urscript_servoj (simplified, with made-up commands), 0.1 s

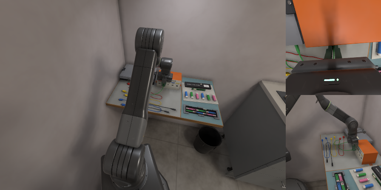R joints 30 59 65 1 45 -1, 599 -382 858, 17 -9 -98, -48 -88 0, 8. Torso joints 473. Camera -91 -22 1516, 67 -18 -72, -26 -97 0
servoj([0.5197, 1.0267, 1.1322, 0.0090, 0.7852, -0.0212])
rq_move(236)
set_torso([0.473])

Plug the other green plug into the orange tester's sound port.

servoj([0.5185, 1.0443, 1.0963, 0.0036, 0.7857, -0.0169])
rq_move(255)
